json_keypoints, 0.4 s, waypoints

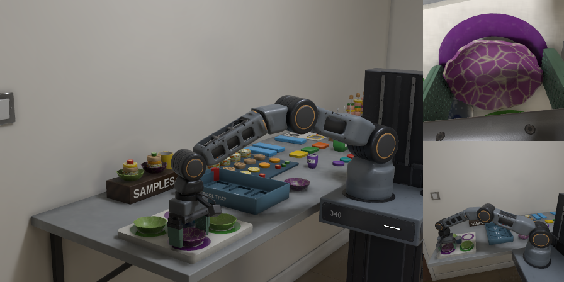R 626 -246 38, 0 1 -100, 100 0 0, 94. Base. Camera 1671 630 609, -77 -59 -23, -61 79 1
{"arm": {"points": [626.4, -247.3, 157.6, 569.5, -246.3, 37.6, 683.5, -245.9, 37.6]}, "base": [0.0, 0.0, 0.000]}

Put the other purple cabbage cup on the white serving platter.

{"arm": {"points": [611.5, -245.3, 197.6, 555.5, -243.9, 77.2, 669.5, -244.7, 78.1]}, "base": [0.1, 0.0, 0.000]}
